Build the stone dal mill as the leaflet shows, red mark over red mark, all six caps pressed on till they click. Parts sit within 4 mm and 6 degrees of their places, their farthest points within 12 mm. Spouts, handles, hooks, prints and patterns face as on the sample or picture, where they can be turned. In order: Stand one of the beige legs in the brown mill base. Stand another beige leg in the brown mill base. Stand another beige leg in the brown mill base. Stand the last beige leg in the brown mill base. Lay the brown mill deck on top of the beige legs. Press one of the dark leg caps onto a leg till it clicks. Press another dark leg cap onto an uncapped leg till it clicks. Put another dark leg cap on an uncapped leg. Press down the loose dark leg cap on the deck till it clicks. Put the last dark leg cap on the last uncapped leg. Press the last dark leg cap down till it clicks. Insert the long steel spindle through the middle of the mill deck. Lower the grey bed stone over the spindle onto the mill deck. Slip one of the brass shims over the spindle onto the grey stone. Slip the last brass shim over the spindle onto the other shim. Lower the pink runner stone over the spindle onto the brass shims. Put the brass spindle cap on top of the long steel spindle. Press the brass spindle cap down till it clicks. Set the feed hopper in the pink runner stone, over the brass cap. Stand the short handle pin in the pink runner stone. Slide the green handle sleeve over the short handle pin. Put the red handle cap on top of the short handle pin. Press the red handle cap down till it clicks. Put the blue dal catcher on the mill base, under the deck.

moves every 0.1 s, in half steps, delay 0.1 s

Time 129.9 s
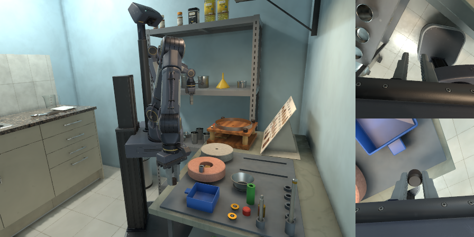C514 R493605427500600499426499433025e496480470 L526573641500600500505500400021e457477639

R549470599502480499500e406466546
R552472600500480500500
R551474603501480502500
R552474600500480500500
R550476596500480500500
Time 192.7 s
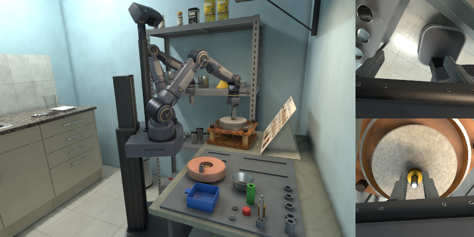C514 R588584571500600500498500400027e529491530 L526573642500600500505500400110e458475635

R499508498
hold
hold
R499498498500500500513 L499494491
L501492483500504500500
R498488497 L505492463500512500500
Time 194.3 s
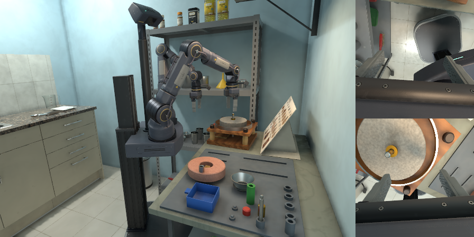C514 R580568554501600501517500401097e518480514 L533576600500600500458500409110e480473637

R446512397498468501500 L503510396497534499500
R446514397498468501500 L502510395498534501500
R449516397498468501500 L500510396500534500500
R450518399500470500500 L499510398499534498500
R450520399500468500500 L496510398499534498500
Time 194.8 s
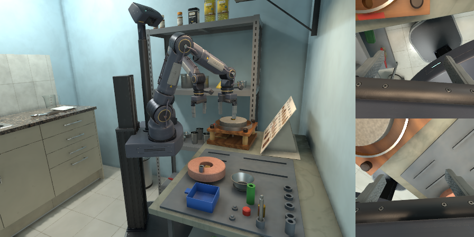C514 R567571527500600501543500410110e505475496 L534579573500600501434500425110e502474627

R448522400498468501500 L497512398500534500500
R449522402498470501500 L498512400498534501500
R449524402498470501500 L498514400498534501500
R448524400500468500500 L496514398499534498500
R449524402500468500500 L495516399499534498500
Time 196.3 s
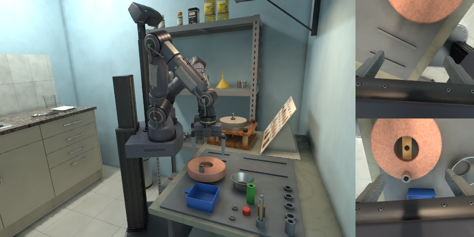C514 R529591451500600500596500471110e483474477 L533594495500600501400500506110e530502566

R481550467499488498500 L499536451500516500500
R491544487 L499530472497510499500
R496530498498498501500 L498522489497504499500
L499510498
R498502504
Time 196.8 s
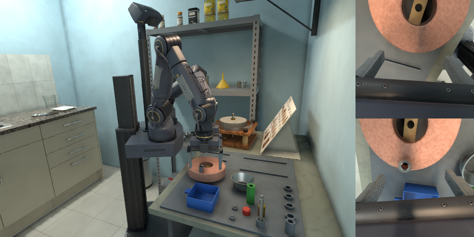C514 R525602442500600500598500480110e493478472 L533602483500600500402500520110e529513555

hold
hold
R498498501
hold
L498498504
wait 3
R499506506 L498506501
R500518507 L498518501
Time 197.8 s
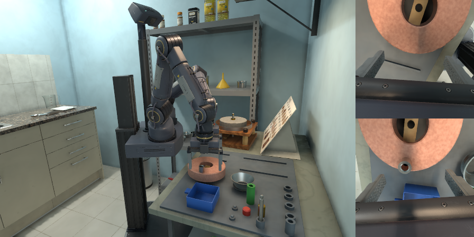C514 R525603442500600500598500480110e493478472 L533603483500600500402500519110e529513555

R501530509 L497530499
R500534507 L499534498
R499536506499500498500 L499536498
R499532503 L498534501
R500524507 L496526498500500500500
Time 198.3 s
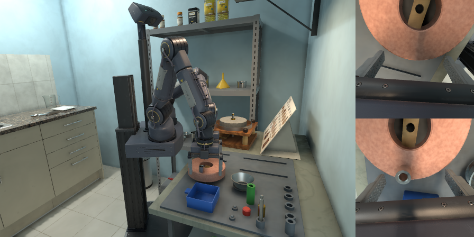C514 R525610443500600500598500480110e499482469 L533610482500600500402500520110e530517553

R500514512 L496516493
R502506518 L496504486
R501500521 L495500484
R504500526 L494498480
R506500532 L493498474
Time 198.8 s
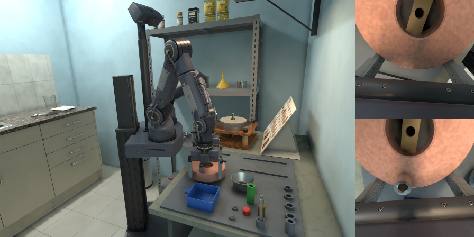C514 R525614444500600499598500480110e503484468 L533614481500600502402500520110e529520550

R504500533
L492498472
hold
hold
R505494535 L492492472
R505486535 L493484474
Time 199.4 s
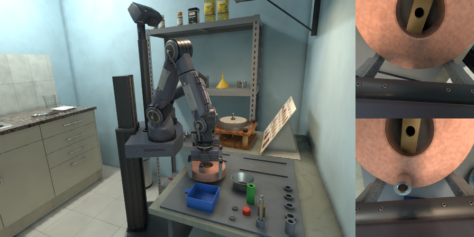C514 R525614444500600497598500480110e503483469 L533614481500600504402500520110e528521549

R508470538e481482522 L495470477
R509454544e471474528 L496450483491500501500
R515444557 L501434494e508472523
R521442570 L510432508
R530446585509502499500 L520436523489502502500
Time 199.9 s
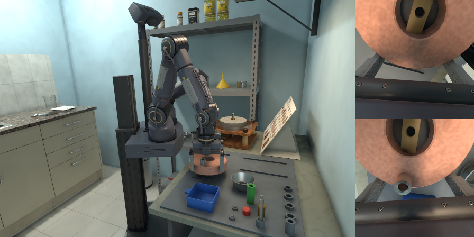C514 R528606448500600496598500480110e499479474 L536608484501600504402500520110e530517553

R537452595 L526442533
R542454599508502497500 L529444538491502501500
R542456599508502497500 L529446538491502501500
R543456601 L529444538
R543456601508502497500 L530446540489502502500
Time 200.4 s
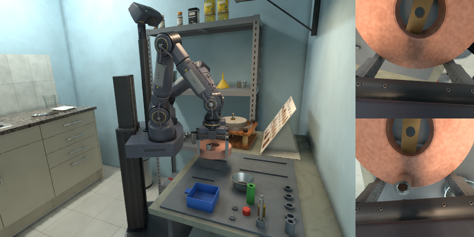C514 R537596464499600496597500478110e492475480 L546597501501600505403500523110e535507567

R542456599 L529446538
R544456598508502497500 L531446537489502502500
R544454598 L531444537
R545454600507502496500 L532446539491502501500
R544454598 L529446538
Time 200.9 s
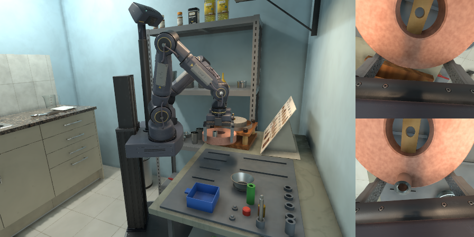C514 R547587482498600497597501475110e491474483 L556588518500600504403499525110e538499585

R546454599507500496500 L530446540491500501500
R545454597507500496500 L531446537491500501500e501488557
R546452599 L532448539
R546452599506502494500 L530448540491502501500
R546452599 L530448540
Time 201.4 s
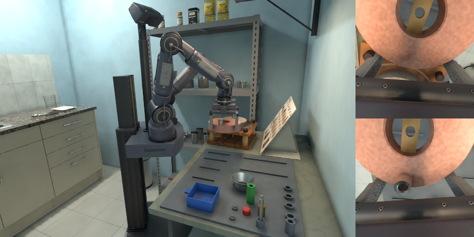C514 R557578500498600497596501473110e495473487 L567579535500600504404499527110e538495600

R546452599e526498538 L530448540
R547450600507500496500 L531446542491500501500
R547450600507502496500 L531446542491502501500
R545452600 L530448540
R543454594506502494500 L527452535493502500500
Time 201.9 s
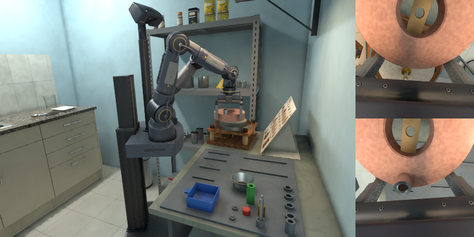C514 R568569517498600497596501471110e502473496 L578569553500600503404499529110e536492613

R541458590 L525456532493502500500
R534468580 L518468521
R527480568507502496500 L511480510
R519490552 L501492494
R511496540 L494496483
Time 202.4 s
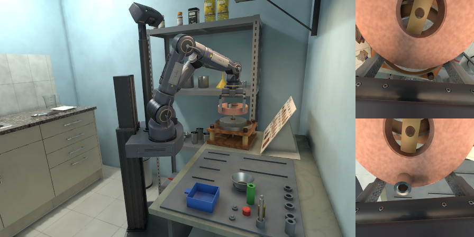C514 R575565531498600497595501470110e509475503 L586565566500600503405499530110e534491621

L488494474
hold
hold
R507486533 L489488476
R510486541 L492488484491502501500
R512486556 L496488498
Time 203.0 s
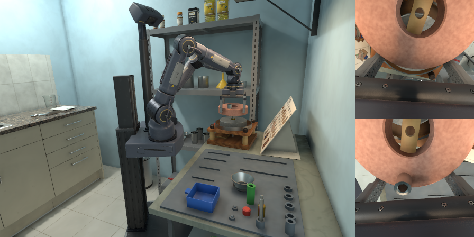C514 R576566532498600497596501470110e510476505 L587566567501600504405499530110e534491622

R514486567 L498488511
R516486577506502494500 L501488521
R521486584 L503490527
R520486587 L505490530493502500500
R521488584 L504490528
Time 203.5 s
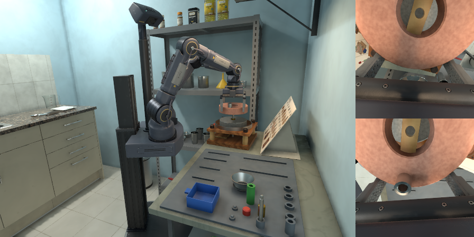C514 R579567542498600496595501470110e514478511 L590566577501600503405500531110e532491628

R517488575 L501492516
R514492562507502496500 L498496504
R510498548 L495502492
R508504538 L492506479
R505506530 L489508471
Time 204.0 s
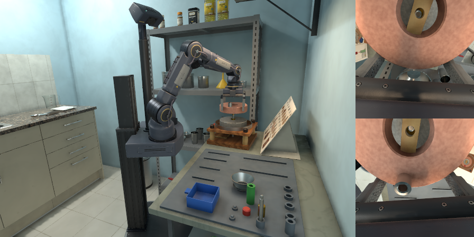C514 R582569553498600496595500469110e519481518 L593568588501600502405500531110e531492633

R504506526 L488508470
R504504526 L487508468
R506502527 L488506470
R506500527 L490504469
R506502527 L490506469e511512502
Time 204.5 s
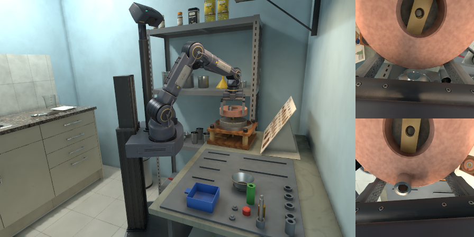C514 R582574553498600496595500469110e521482519 L593574589501600503405500531110e532493633

R506508527 L490512469e514514500
R507514526 L490518469
R507514526 L491518468
R507508526 L490512469
R506502527 L490504469
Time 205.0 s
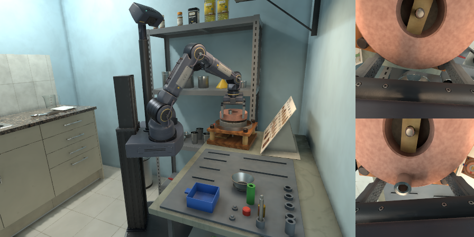C514 R582581553498600496595500469110e523484520 L594580589501600503405500531110e535496633

R506496527 L490500469
hold
hold
R502492518 L490496473
R500492507 L492494479
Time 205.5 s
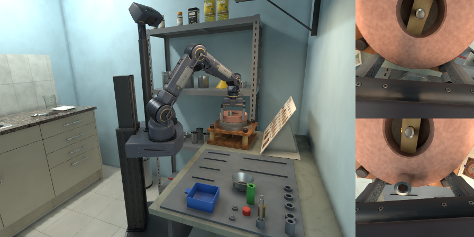C514 R582582553499600496595500469110e524485521 L594582589501600502405500531110e536496633

R496492498 L495494489
R494490490 L498494501
R494482490 L501494509
R497472492 L503494512
R499452498 L502488506498500501500
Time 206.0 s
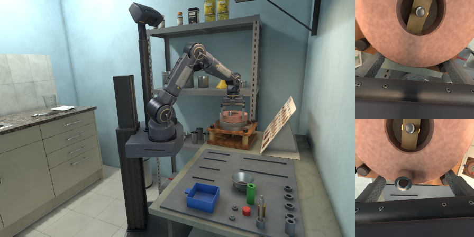C514 R582581552500600499595500469110e522483518 L594582589501600500405501532110e535496635

R498430497e474484493 L499478503
R496420486502506499500 L496458500
R493422471502512499500 L492442503500498500500
R492448443502522499500 L478436514500488500500
R489480419503530498460 L463444524500478500500
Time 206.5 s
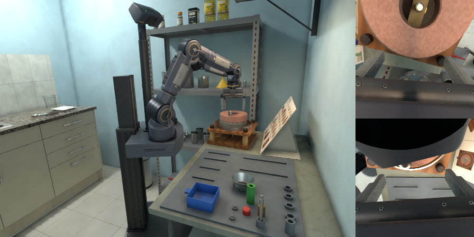C514 R581565549501600500594499465110e516479514 L594574590500600499405501531110e532494635

R488502403503538498460 L449462535500470500500
R487510402503538498460 L439482539500466500500
R488514399503540498500 L438496544500464500500
R488514399503540498500 L436500545501464502500
R489514400502538496460 L440500543501464502500
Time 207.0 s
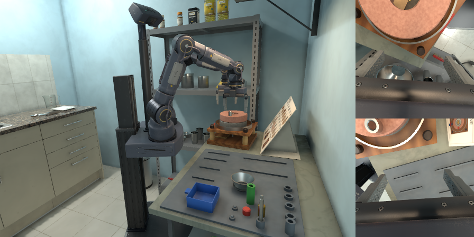C514 R579564526503600502578499438098e508475502 L582566599501600499400501506110e517485640

R487514397502540496460 L438500544500464500500
R487514397504540495470 L438500544500464500500
R489512400504540495500 L439500546500464500500
R489514400502540496500 L439500546501464502500
R489514400502538496500 L439500546501464502500
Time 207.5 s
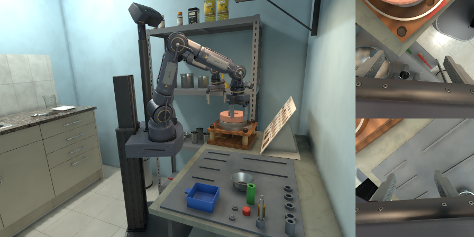C514 R576568500507600504551500414070e502474493 L566567611501600499404501473110e500478642

R489514400501538494500 L441500545500464500500
R489514400501538494500e497502488 L441500545500464500500
R488514399500540496500 L439500546500464500500
R489512400500540496500 L439500546500464500500
R488512399500540496500 L440500543501464502500
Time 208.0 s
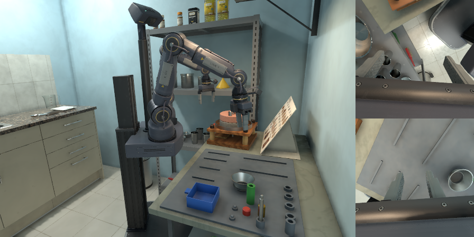C514 R574572474512599502519500402040e500475488 L551567623501600500418501443110e482474639

R488514399500538496500 L440500543501464502500
R488514399500538496500 L438500544500464500500
R489514398498540494500 L436500545500464500500
R488514399498540494500 L438500544500466500500
R488514399498538494500 L440500543499466503500
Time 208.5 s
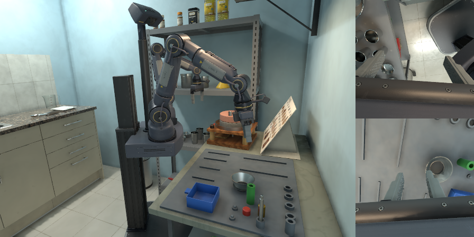C514 R571576447516599497483500401040e504477483 L535568634501600500440501420110e465472632

R487514397497540495500 L437500543499464503500
R488512399497538495500 L436500541501464502500e462500455
R488512399497538495500 L436500541500464500500e464500452
R487512397497540495500 L436500541500464500500
R486514400497540495500 L435500539500464500500
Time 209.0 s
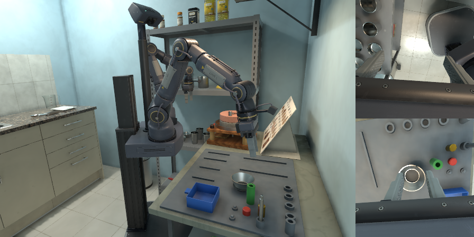C514 R568580421518598489450500413040e512483477 L520568645501600500469500405110e454472621

R486514400497538495500 L434502538501464502500
R486522404498536497500 L431502537501462502500
R488534415496532498500 L431502537501464502500
R492548443496522498500 L433500536500464500500
R493560467496514498500 L433502536500464500500
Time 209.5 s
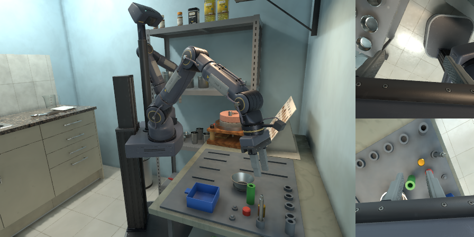C514 R565586396516597482425500434040e520494468 L503568654500600500501500400110e449473611

R497566488e525534484 L435508532500466500500
R499562498 L445516528501472502500
R499550503500500500500 L462520519501480502500
R499532503 L480518510
R499514503 L490512504
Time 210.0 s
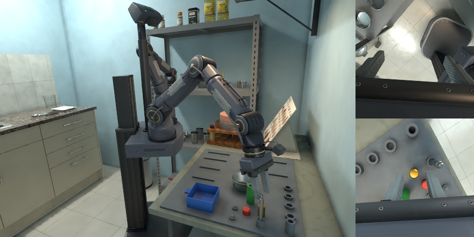C514 R564602391516597480421500439040e526503463 L489571661501600500527500404110e450473606

R498502501 L497504502500500500500
hold
hold
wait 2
R499496506 L498502501
hold
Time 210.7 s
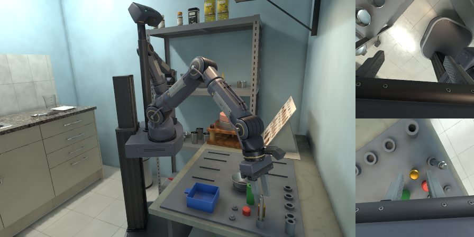C514 R565604391516597480421500439040e527504462 L488572662500600500529500404110e451473606

hold
hold
R500506500
R500514500
R500528500
R498538501
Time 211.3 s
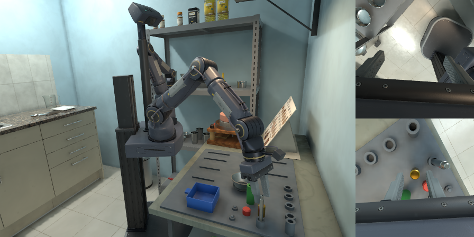C514 R565605392516597480421500439040e527504462 L488573661500600500528500404110e451473607

R498540501
R498532501
R498522501
R499514503
R499506503
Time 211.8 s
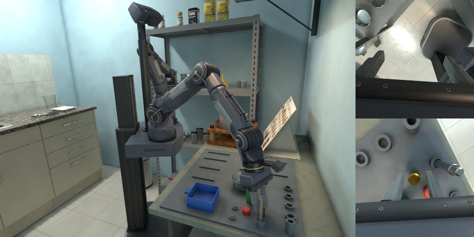C514 R565614392516597480421500439040e529509459 L488573661500600500528500404110e451473607

hold
hold
R498498501500500500460
hold
hold
hold
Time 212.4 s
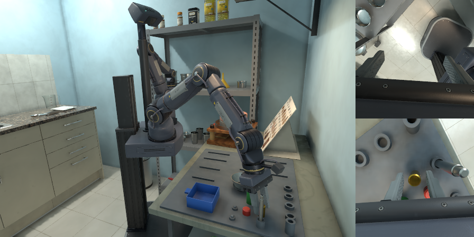C514 R565615392516597480421500439035e529510459 L488573661500600500528500404110e451473607

hold
hold
R498492501
R498484501
R500464504
R504444510
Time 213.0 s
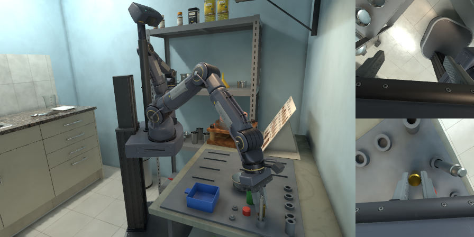C514 R565614392516597480421500439021e529509459 L488573661500600500528500404110e451473607

R511428524499496498500
R521424544500494500500
R532428565500490500500
R538436582500488500500
R538444590500486500500
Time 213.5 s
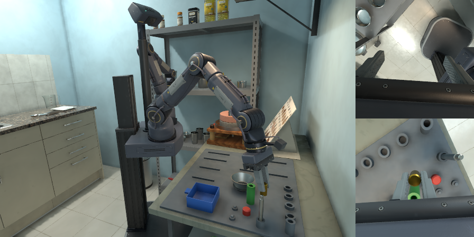C514 R569598400517597480423500436021e526498468 L488573661500600500528500404110e451473607

R539448594500486500500e492460562
R537450595500486500500
R535452596500486500500
R531456597500486500500
R529458600500486500500
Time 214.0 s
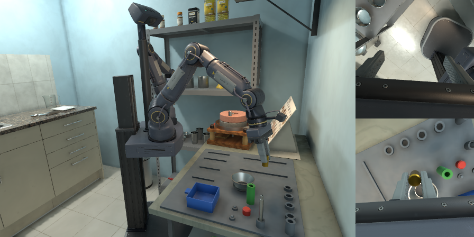C514 R579585424519596482432500427021e522487483 L488573662500600500528500404110e450473606

R528460603501486502500
R524460601501486502500
R522464605500484500500
R518466607500484500500
R517468608500484500500
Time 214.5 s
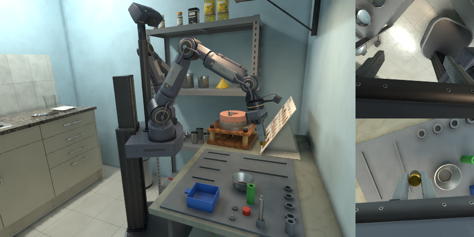C514 R586575450521597485442500418021e516480495 L488573662500600500528500404110e451473606

R514470607500484500500
R511474607502484499500e479486542
R509476608502484499500e481488541
R507478612500484500500
R505480608500484500500
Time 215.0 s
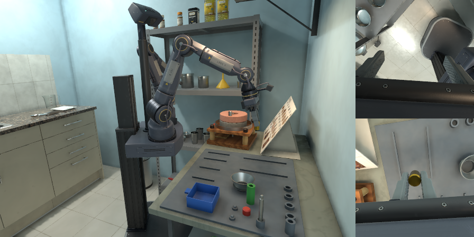C514 R590568478523596488454500411021e510476506 L488573662500600500528500404110e451473606

R503480609501484502500
R502482610500484500500
R500484612500484500500
R497486611500484500500
R496486612502484499500
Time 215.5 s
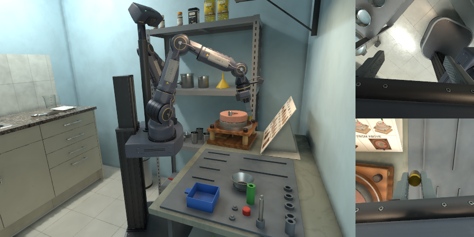C514 R592563506524597491467499406021e506474515 L488573662500600500528500404110e451473606

R494486610502484499500
R495488608500484500500
R494488613500484500500e496508550
R492490610501484502500
R492490610502484499500
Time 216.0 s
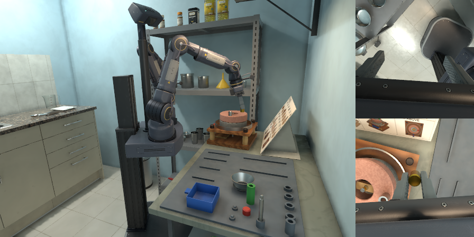C514 R591560535526597494481499402021e504475525 L488573662500600500528500404110e451473606

R491490608502486499500
R490490606500486500500
R490496596500486500500
R494504580500488500500
R495512555502492499500
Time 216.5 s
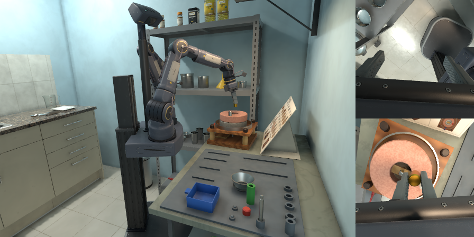C514 R589559563526597498494499400021e504478536 L488573662500600500528500404110e451473606

R495516529
R496514509502498499500
hold
hold
hold
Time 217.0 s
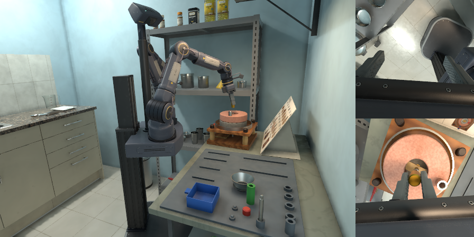C514 R588562571526596499498500400021e505480540 L488573662500600500528500404110e451473606

hold
hold
R498498497
R498498494
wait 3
R499508498
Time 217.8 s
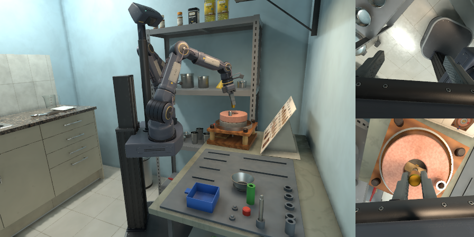C514 R588562571526596500498500400021e505480540 L488573662500600500528500404110e451473607

R499520498
R500532500499500503500
R500534500
R500528500
R499520498
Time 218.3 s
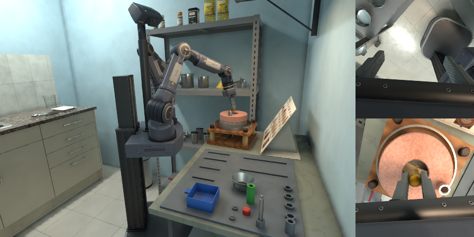C514 R589569571525597499498500400021e507482542 L488573662500600500528500404110e451473606

R498514497
R498514497
R497514499
R499516498e502506511
R498516497
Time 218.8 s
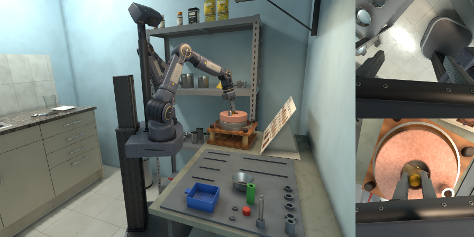C514 R589573571525597499498500400021e509483543 L488573662500600500528500404110e451473607

R498514497
R497508499
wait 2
R499502498500500500510
R499502498500500500508
hold
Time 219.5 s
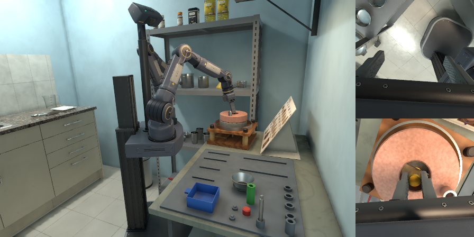C514 R589576571526597499498500400021e509484544 L488573662500600500528500404110e451473607

hold
hold
hold
R496494498 L499498498
R496484498
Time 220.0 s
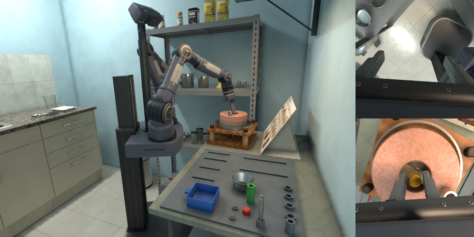C514 R589576571525597499498499400029e509484544 L488573662500600500528500404110e451473607

R499474498
R499464498
R502466499
R508476497
R510490496
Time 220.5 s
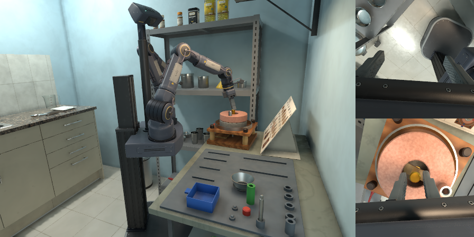C514 R589569571525597499498500400029e507482543 L488573662500600500528500404110e451473607

R505498497
hold
hold
R499498498500500500471
hold
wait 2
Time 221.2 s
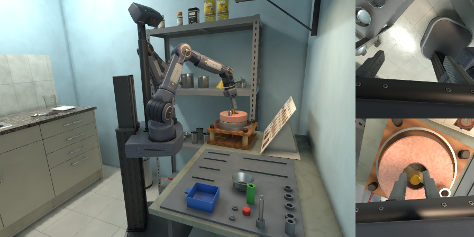C514 R590569571525597499498499400029e508483543 L488573662500600500528500404110e451473607

hold
hold
R498500497
R498504497
R499506498
